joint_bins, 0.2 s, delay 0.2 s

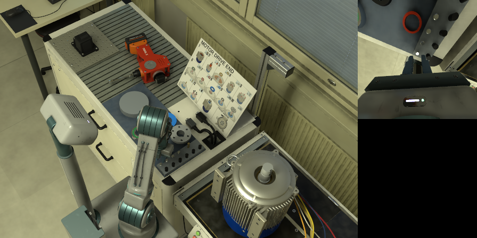R joints -26 22 13 135 -12 23 20, 334 212 75, 0 0 -100, 49 -87 0, 21. Torso joints 597. Base. Camera -273 -620 1798, 38 45 -81, 78 -63 2

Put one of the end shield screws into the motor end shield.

124 136 123 129 124 119 131 48 128 128 128 128
